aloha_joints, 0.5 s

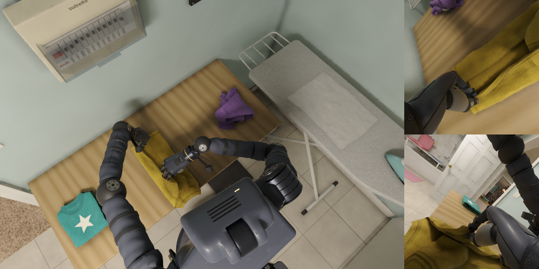R joints 17 34 -43 111 82 -48 -51, 394 5 84, 6 47 -88, 11 88 47, 0, tips 15 38 125, 21 50 126, 8 49 126, -13 47 122, -28 48 110. L joints 80 -2 -120 36 124 -56 -62, 617 22 25, 1 37 -93, 1 93 37, 0, tips 17 -37 125, 21 -51 126, 8 -49 127, -12 -47 122, -27 -49 109. Torso joints 762. Base. Camera 83 70 1266, 30 -24 -92, -63 -78 0
[1.392, -0.034, -2.103, 0.623, 2.161, -0.981, -1.076, 0.00, 0.017, -0.037, 0.125, 0.021, -0.051, 0.126, 0.008, -0.049, 0.127, -0.012, -0.047, 0.122, -0.027, -0.049, 0.109, 0.301, 0.594, -0.750, 1.936, 1.429, -0.836, -0.886, 0.00, 0.015, 0.038, 0.125, 0.021, 0.050, 0.126, 0.008, 0.049, 0.126, -0.013, 0.047, 0.122, -0.028, 0.048, 0.110, 0.762, 0.000, 0.000, 0.000]

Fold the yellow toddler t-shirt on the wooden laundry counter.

[1.392, -0.034, -2.103, 0.623, 2.160, -0.981, -1.076, 0.00, 0.019, -0.075, 0.106, 0.019, -0.031, 0.116, 0.005, -0.037, 0.120, -0.012, -0.047, 0.122, -0.028, -0.049, 0.109, 0.112, 0.643, -0.619, 1.838, 1.742, -0.779, -1.295, 0.00, 0.020, 0.074, 0.106, 0.019, 0.029, 0.116, 0.005, 0.038, 0.120, -0.013, 0.048, 0.122, -0.028, 0.048, 0.110, 0.762, 0.000, 0.000, 0.000]
